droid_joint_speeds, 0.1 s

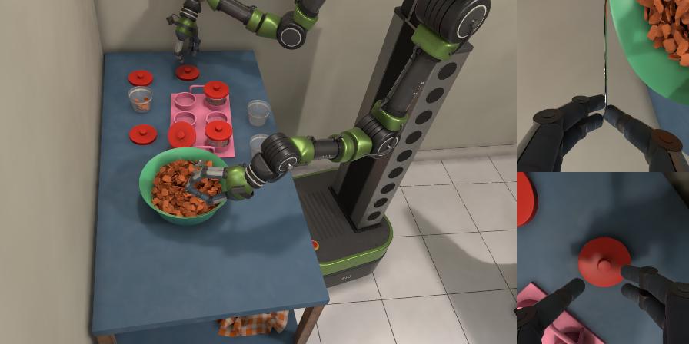R joints 32 15 95 38 -93 116, 534 -421 861, 0 0 -100, -77 -64 0, 39, tips 0 -28 145, 12 27 146, -12 27 146. L joints 10 7 102 5 -67 -43, 698 251 960, 92 -33 -21, -4 45 -89, 0, tips 0 9 144, 12 -5 146, -12 -5 145. Torso joints 618. Base. Camera 886 944 1839, -31 -59 -75, -93 35 11

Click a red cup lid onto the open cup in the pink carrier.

[0.00, -0.05, -0.19, -0.01, 0.18, -0.14, 0.69, 0.000, 0.000, 0.000, 0.000, 0.000, 0.000, 0.000, 0.000, 0.000, 0.00, 0.00, 0.00, 0.00, 0.00, 0.00, 1.00, 0.000, 0.000, 0.000, 0.000, 0.000, 0.000, 0.000, 0.000, 0.000, 0.000, 0.000, 0.000, 0.00]
